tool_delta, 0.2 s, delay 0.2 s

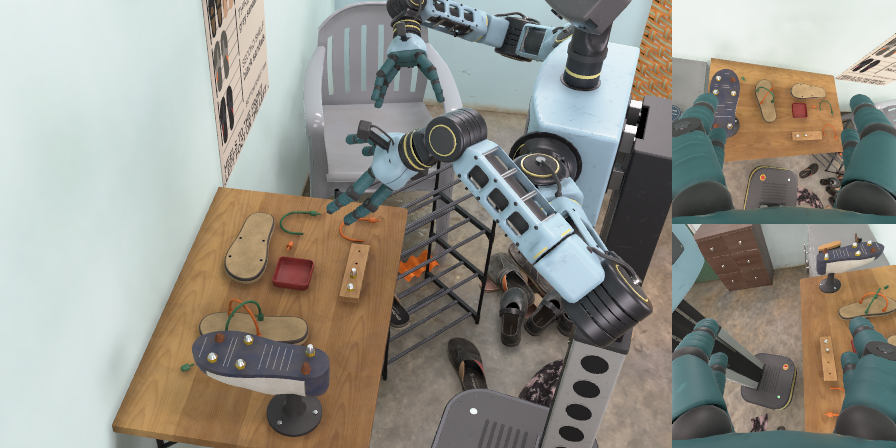R 152 923 1445, -1 51 -86, -97 20 13, 112, tips 19 -66 131, 19 66 131, -19 66 131, -19 -66 131. L 27 804 1016, -64 66 39, 23 -32 92, 112, tips 19 66 131, 19 -66 131, -19 -66 131, -19 66 131. Base. Camera 1341, 0 66 75, 100 0 0

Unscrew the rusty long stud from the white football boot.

R498498497500500500500 L498504498500500500500 B517539500
